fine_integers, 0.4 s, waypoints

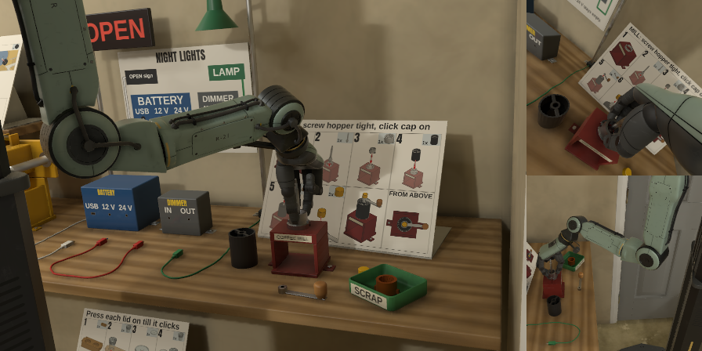R 516 -68 124, 0 0 -100, 95 33 0, 28, tips 19 31 148, 31 78 150, 8 79 149, -14 51 67. Camera -367 -731 494, 74 63 -25, 63 -77 -8
51589,-6770,12373,18218,25543,37,2802,1879,3135,14791,3092,7822,14959,819,7870,14922,-1358,5079,6743

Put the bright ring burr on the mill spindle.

51595,-6755,11780,17617,25967,24,1353,2340,6908,13301,2789,5824,14265,732,6035,14095,-1355,5057,6777
